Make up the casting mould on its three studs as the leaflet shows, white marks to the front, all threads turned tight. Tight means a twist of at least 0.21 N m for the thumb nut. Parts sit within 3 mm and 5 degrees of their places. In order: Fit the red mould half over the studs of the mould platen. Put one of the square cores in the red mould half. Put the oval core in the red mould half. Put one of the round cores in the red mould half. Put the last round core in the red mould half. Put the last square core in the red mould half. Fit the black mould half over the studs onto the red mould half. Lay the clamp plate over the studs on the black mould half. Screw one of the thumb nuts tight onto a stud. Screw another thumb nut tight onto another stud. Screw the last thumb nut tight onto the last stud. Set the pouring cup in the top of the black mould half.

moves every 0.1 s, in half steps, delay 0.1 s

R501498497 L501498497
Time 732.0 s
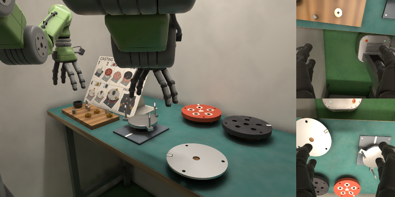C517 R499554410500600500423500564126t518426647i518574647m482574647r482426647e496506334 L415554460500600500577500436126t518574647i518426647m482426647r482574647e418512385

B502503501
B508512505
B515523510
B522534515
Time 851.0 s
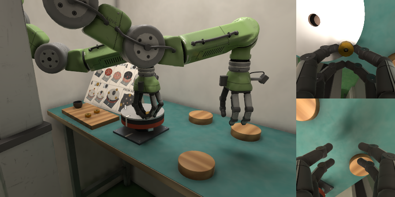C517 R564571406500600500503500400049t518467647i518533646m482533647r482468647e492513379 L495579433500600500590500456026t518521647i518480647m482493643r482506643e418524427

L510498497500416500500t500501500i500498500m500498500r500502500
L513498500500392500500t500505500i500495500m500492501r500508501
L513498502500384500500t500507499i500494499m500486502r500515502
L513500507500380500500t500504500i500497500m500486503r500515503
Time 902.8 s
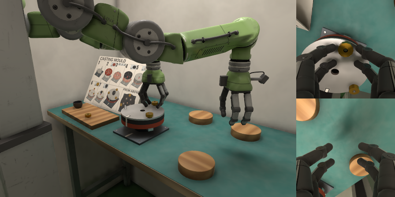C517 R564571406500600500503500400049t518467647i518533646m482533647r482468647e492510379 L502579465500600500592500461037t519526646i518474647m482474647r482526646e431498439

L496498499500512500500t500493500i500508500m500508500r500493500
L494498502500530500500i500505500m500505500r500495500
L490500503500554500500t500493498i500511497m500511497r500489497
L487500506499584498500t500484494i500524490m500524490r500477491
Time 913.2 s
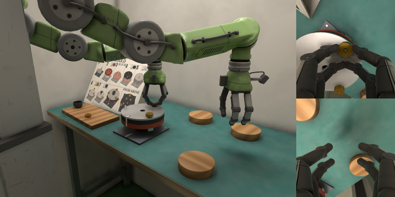C517 R564571406500600500503500400049t518467647i518533646m482533647r482468647e491510379 L503579465500600500599500486021t518518646i518481646m482495641r482505641e430516439

Lt500474487i502538479e500538500
Li502538479e500538500
Li502538479
Li502538479
Lt500480491i501530486m500517491r500483491
L497496499501496497500t500493497i501511496m500506497r500494497
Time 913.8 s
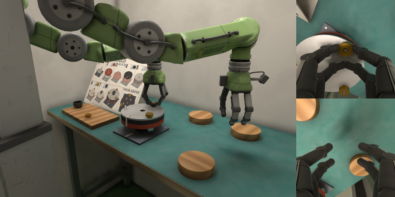C517 R564571406500600500503500400049t518467647i518533646m482533647r482468647e491510379 L502579465499600500598500482021t518518646i518481646m482495641r482505641e430516439

L499498498502488499500t500501500i500499500m500499500r500501500
L504498499500456500500t500501500i500499500
L509498501500422500500t500501500i500499500m500499500r500501500
L512498505500398500500t500501500i500499500m500498500r500502500
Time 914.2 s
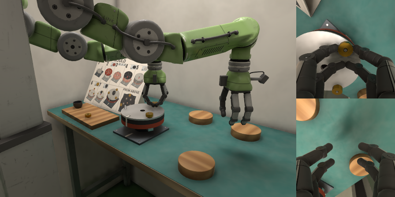C517 R564571406500600500503500400049t518467647i518533646m482533647r482468647e491510379 L503579465500600500600500505027t518521646i518478647m482493642r482507642e430516439

L512498505500386500500t500505500i500495500m500492501r500508501
L511498509500380500500i500495500m500487503r500513503
L506500513500380500500m500486504r500514504
L505498515501380497500i500499500m500489503r500511503
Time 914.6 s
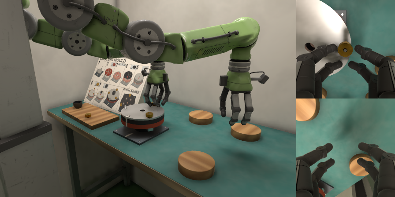C517 R564571406500600500503500400049t518467647i518533646m482533647r482468647e492510379 L506579467499600500562501578036t518525646i518474647m482484644r482516644e434512440

L501498516502380499500r500507502
L497498516500380500500i500501500m500496501
L492498515500380500500
L488498516500380500500
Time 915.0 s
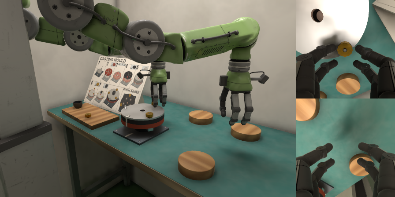C517 R564571406500600500503500400049t518467647i518533646m482533647r482468647e491510379 L507579470500600500477500597037t518526646i518474647m482475646r482525646e435508442

L487500512500380500500
L484498509500380500500r500501500
L483498505502382499500
L480498502502380499500
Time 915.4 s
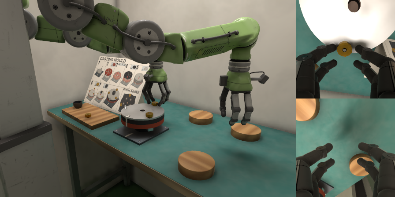C517 R564571406500600500503500400049t518467647i518533646m482533647r482468647e492510379 L504579473500600500410500543036t518526646i518474647m482474647r482525646e434505443

L479498498500380500500
L482498495499380498500e487496498
L483498493500380500500
L484500490500382500500
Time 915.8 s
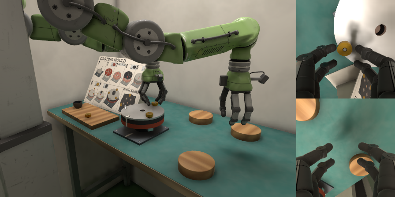C517 R564571406500600500503500400049t518467647i518533646m482533647r482468647e492510379 L501579472500600500410500456036t518526646i518474647m482474647r482526646e431503442

L487500485500380500500
L490498482500380500500
L495498483500380500500
L499498484500380500500
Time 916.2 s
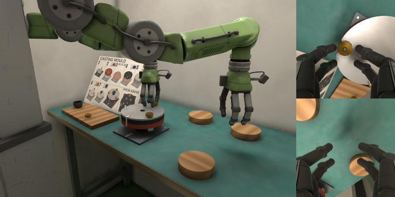C517 R564571406500600500503500400049t518467647i518533646m482533647r482468647e492510379 L499579469500600500478500402036t518526646i518474647m482474647r482526646e429500441

L502498485500388500500
L501498489500430500500
L499500496500476500500
Le488546495
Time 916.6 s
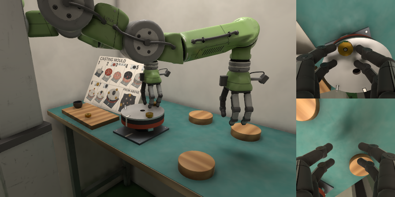C517 R564571406500600500503500400049t518467647i518533646m482533647r482468647e492510379 L499579467499600500541500409036t518526646i518474647m482474647r482526646e430497440

Le488546495
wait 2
L496498499500504500500t501498500i500503500m500503500r500498500
L496498501500514500500t501492500i500509500m500508500r500492500
L495498506499550498500t500489500i500512500m500512500r500489500
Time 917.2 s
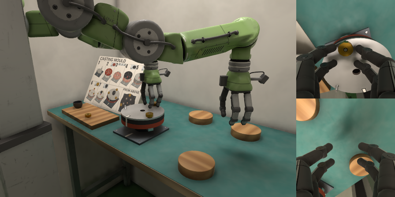C517 R564571406500600500503500400049t518467647i518533646m482533647r482468647e492510379 L499579467500600500540500409035t518526646i518474647m482475647r482526646e430497440

L495498512499586498500t500489500i500511500m500510500r500489500
L496500514500608500500t500496498i500511496m500508497r500493497
L498500515500616500500t500486492i500526487m500519489r500481490
L503500516500620500500t500476487i500539477m500530481r500471482
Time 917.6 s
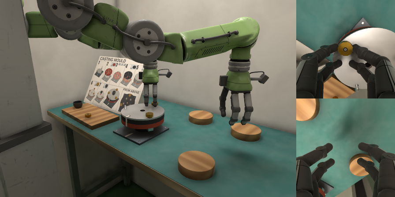C517 R564571406500600500503500400049t518467647i518533646m482533647r482468647e492510379 L499578469500600500486500401024t519519647i518479648m482486646r482514646e429499440

L506498513500620500500t500476487i500539477
L507498510500620500500t500473487i500541477m500523487r500477487
L511496507500620500500
L512496505500620500500
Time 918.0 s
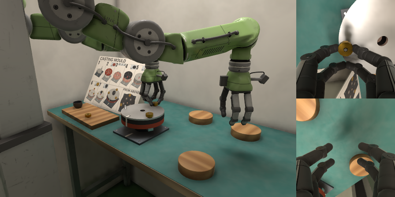C517 R564571406500600500503500400049t518467647i518533646m482533647r482468647e492510379 L501579472500600500414500449022t519518645i518480646m482496640r482506641e431502442

L513498500499620498500
L511496496499620498500
L511496495500622500500
L510498491500622500500
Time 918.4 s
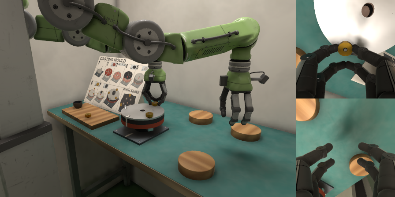C517 R564571406500600500503500400049t518467647i518533646m482533647r482468647e491510379 L504579473500600500406500535022t519517645i518480647m482496641r482506641e434504443

L507496487500616500500
L503496489500594500500
L500496492500570500500
L498496492500558500500
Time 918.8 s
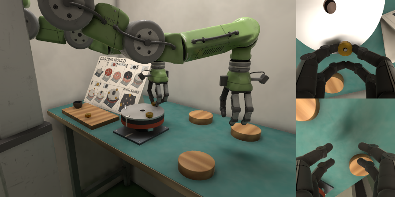C517 R564571406500600500503500400049t518467647i518533646m482533647r482468647e491510379 L507579471500600500462500592022t519517645i518480647m482496641r482506641e435506442

L498496492502556499500
L496496493502556499500
L496498493500556500500
L496498493500556500500
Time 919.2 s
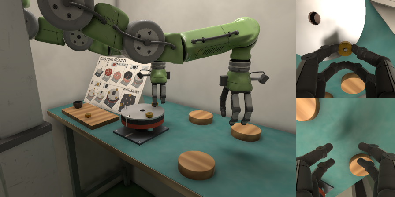C517 R564571406500600500503500400049t518467647i518533646m482533647r482468647e491510379 L507579469500600500504500600019t519516645i518481646m482496641r482505641e435508441

L494496494500556500500m500523485r500476485
L494498494500556500500
L494498494503552501500
L494498495502532499500
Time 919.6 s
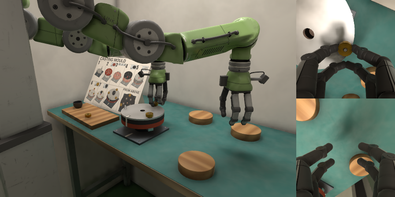C517 R564571406500600500503500400049t518467647i518533646m482533647r482468647e491510379 L507579467500600499544500590021t519517646i518480647m482496641r482506642e434509441

L494498500500512500500t499473487i500542475r500476485
hold
L498498501500500500500
hold
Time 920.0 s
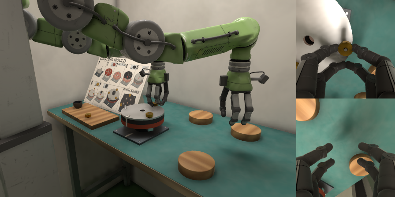C517 R564571406500600500503500400049t518467647i518533646m482533647r482468647e491510379 L507579467500600500556500583022t520518646i518480647m482496641r482506642e434510440

hold
hold
hold
hold
Lt499474487i501540477m500522486r500477486
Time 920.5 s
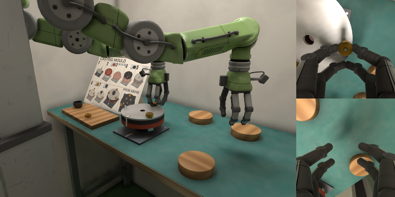C517 R564571406500600500503500400049t518467647i518533646m482533647r482468647e491510379 L507579467500600500556500583021t520518646i518480647m482496641r482506642e434510440

L496498499500500500500t499487495i500521492m500511494r500488494
L497498499500496500500t500501500i500501500m500501500r500499500
L498500501500490500500i500499500m500499500r500501500
L498500501500484500500t500501500i500499500m500499500r500501500
Lt500501500i500499500m500499500r500501500
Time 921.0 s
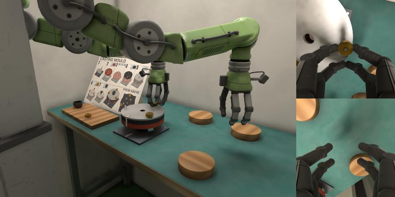C517 R564571406500600500503500400049t518467647i518533646m482533647r482468647e491510379 L507579467500600500552500585025t520520646i518479648m482494642r482507643e434510440

L497500499500496500500t500503500i500497500m500498500r500502500
Lt499507500i500495499m500487502r500512502
Li500496499m500485503r500514503
Lt499497500i500506499m500496503r500503503
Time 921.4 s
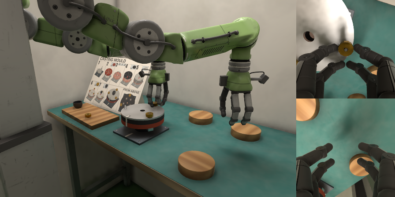C517 R564571406500600500503500400049t518467647i518533646m482533647r482468647e492510379 L507579467500600500547500588032t520524646i518476647m482490643r482511643e434510441

Lt499488500i500512499m500500502r500500502
Li500512500m500502501
Lt500499500i500499500m500503501r500496501
Lt500502499i500499499m500504500
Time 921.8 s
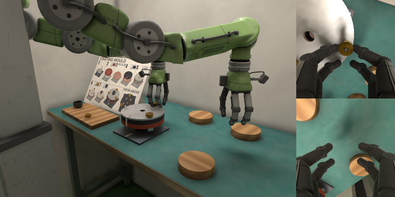C517 R564571406500600500503500400049t518467647i518533646m482533647r482468647e492510379 L507579467500600500547500588024t518520647i518480647m482484646r482517646e434510441

Lt500493498i500510497m500505498r500495498
Lt500481493i500526490m500519491r500481490
Lt500472487i500538480m500530482r500470481
L497498499502502499500t500469484i500541476m500529481r500471481
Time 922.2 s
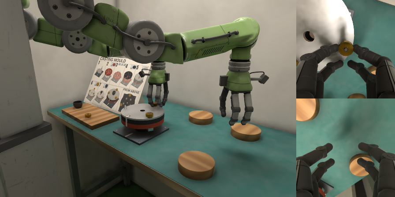C517 R564571406500600500503500400049t518467647i518533646m482533647r482468647e492510379 L507579467500600500547500588023t519519647i518481647m482491644r482509644e434510441

L497498497502512499500t500470485m500525484r500475484
L496498495500522500500
L494498495500528500500
L494498495500528500500
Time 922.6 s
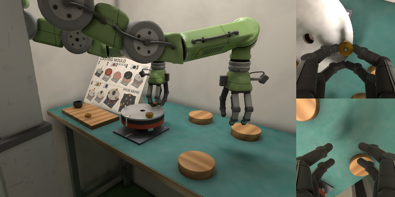C517 R564571406500600500503500400049t518467647i518533646m482533647r482468647e491510379 L507579467500600500552500585021t519518646i518481646m482495642r482505642e434510440

L494498495500528500500
L494498495500528500500
L494498495500528500500
L494498495500526500500
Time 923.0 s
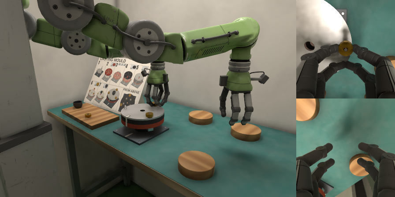C517 R564571406500600500503500400049t518467647i518533646m482533647r482468647e491510379 L506579466500600500571500570021t519518646i518481646m482495642r482505642e433511440

L495498497500516500500
hold
hold
hold
L495498497500514500500
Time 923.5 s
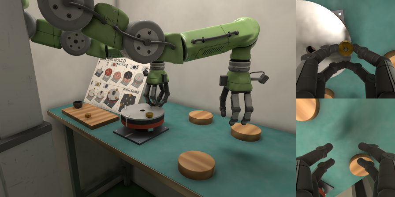C517 R564571406500600500503500400049t518467647i518533646m482533647r482468647e492510379 L506579465500600500578500562022t520518646i518481646m482495642r482505642e433511440

L493498498500526500500
L493498498500530500500
L493498498500528500500
L496498495499522498500i501541477
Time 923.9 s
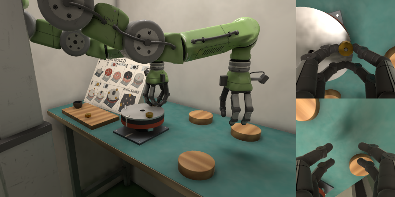C517 R564571406500600500503500400049t518467647i518533646m482533647r482468647e491510379 L505579465499600500586500551021t520518646i518481646m482495642r482505642e432512439

L500496492499514498500i501540477
L500496492500510500500i501539477
L500498492500510500500i502539477
L500498492499510498500t498471485i502539477
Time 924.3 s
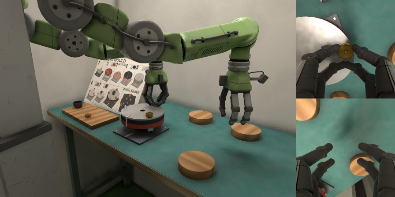C517 R564571406500600500503500400049t518467647i518533646m482533647r482468647e491510379 L504579466499600500592500540019t520518646i518483646m482495642r482505642e432513439

L499496490499512498500i502539478
L497496490499518498500i502539478
L499498490498522501500i502539478
L499498490498516501500i502538478
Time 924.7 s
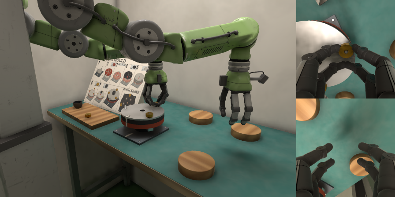C517 R564571406500600500503500400049t518467647i518533646m482533647r482468647e491510379 L504579466500600501595500531019t520518646i518483646m482495642r482505642e431513439

Li502538478
Li502538478
L500498487499502498500i502538478
Li503538478
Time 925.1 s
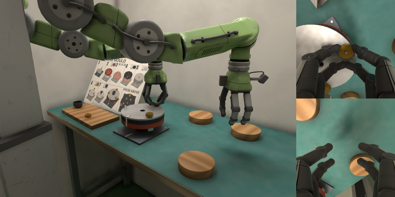C517 R564571406500600500503500400049t518467647i518533646m482533647r482468647e491510379 L504579466499600500597501525019t520518646i518483646m482495642r482505642e431513439

Li503538478
Li503538478
Li503538478
L499498496500500500500i503538478
Li503538478
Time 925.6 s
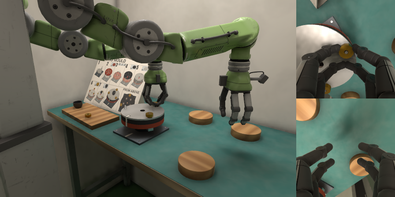C517 R564571406500600500503500400049t518467647i518533646m482533647r482468647e491510379 L504579466500600501597500524019t520518646i518483646m482495642r482505642e431513439

Li503538478
Li503538478
L497498499500500500500i503538478
Li504538478
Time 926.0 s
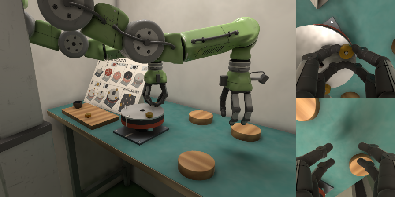C517 R564571406500600500503500400049t518467647i518533646m482533647r482468647e491510379 L503579466499600501597500525018t519517646i518483646m482495642r482505642e431513439

Lm500524485r500476485
Lm500523485r500477485
hold
L497498499m500522485r500478485
Lm500521485
Lr500479485
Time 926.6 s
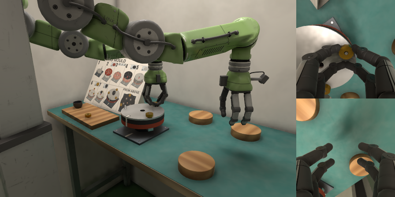C517 R564571406500600500503500400049t518467647i518533646m482533647r482468647e492510379 L503579466499600501597501525018t519517646i518484646m482495641r482505641e431513439

Lm500520485r500480485
L499498496t499481492i500526488m500512492r500489492
L502498480497500499500t500498499i500501499m500499499r500501499
L504496474497494499500t500505501i500493502m500493501r500506501
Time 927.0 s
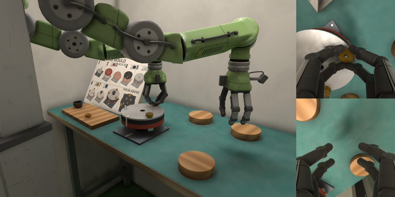C517 R564571407500600500503500400049t518467647i518533646m482533647r482468647e491510379 L503579468499600501597501525007t518513645i518490644m482495640r482505640e431513440

L507496477497476497500t500505501i500493502m500493501r500507501
L510498484499456498500t500503500i500495501m500494501r500506501
L510500497500432500500t500501500i500498500r500504501
L510500505499414498500t499505500i500494500m500491503r500510503
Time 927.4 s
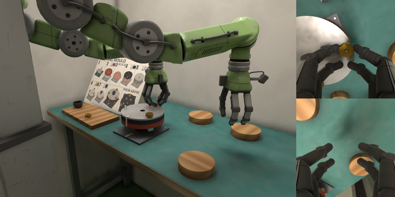C517 R564571406500600500503500400049t518467647i518533646m482533647r482468647e491510379 L505579465500600501589500546025t519522647i518480647m482487641r482512641e432513439

L507498510499406498500t499506500i500494500m500489504r500512504
L505498511500412500500m500489504r500511504
L504498507500432500500t500501500i500498500m500493503
L501498504500456500500t500498500r500504502
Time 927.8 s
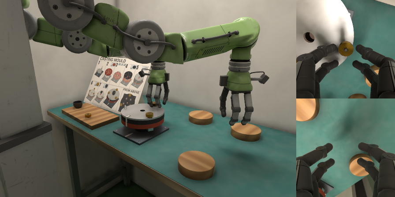C517 R564571406500600500503500400049t518467647i518533646m482533647r482468647e492510379 L507579467500600500543500590037t518527647i518474647m482476645r482524645e434509440

L500498500499478498500t500498500m500498501r500502501
hold
L498498501
hold
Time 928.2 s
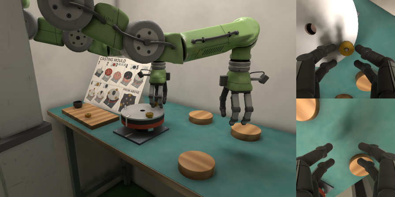C517 R564571406500600500503500400049t518467647i518533646m482533647r482468647e492510379 L507579467500600500529500596035t518525647i518474647m482474647r482526647e435509441

Lt500496500i500504500m500504500r500497500
Lt500490500i500510500m500510500r500491500
Lt500488500i500512500m500512500r500488500
Lt500498499i500503499m500506499r500493499
